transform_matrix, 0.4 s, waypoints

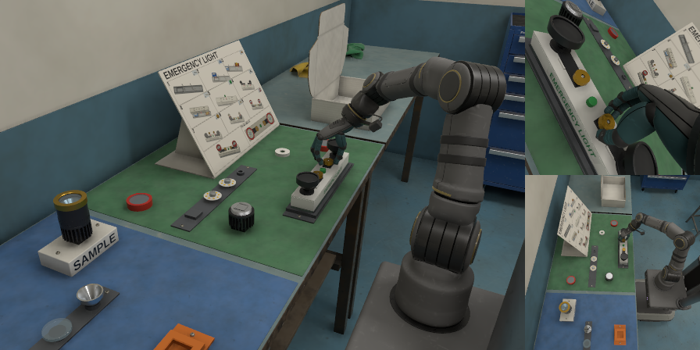R 369 -269 840, 0 0 -100, 93 36 0, 25, tips 13 20 104, 20 58 105, 5 58 105. Base. Camera 59 757 1357, 38 -80 -47, -90 -44 1
matrix: -0.359 0.933 0.000 0.369 0.933 0.359 -0.003 -0.269 -0.003 -0.001 -1.000 0.840; gripper: 0.025; thumb: 0.013 0.020 0.104; index: 0.020 0.058 0.105; middle: 0.005 0.058 0.105
base: 0.000 0.000 0.000

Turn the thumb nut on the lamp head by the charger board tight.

matrix: -0.356 0.934 -0.001 0.369 0.934 0.356 -0.002 -0.269 -0.002 -0.002 -1.000 0.839; gripper: 0.002; thumb: 0.016 0.049 0.094; index: 0.018 0.044 0.101; middle: 0.004 0.044 0.100
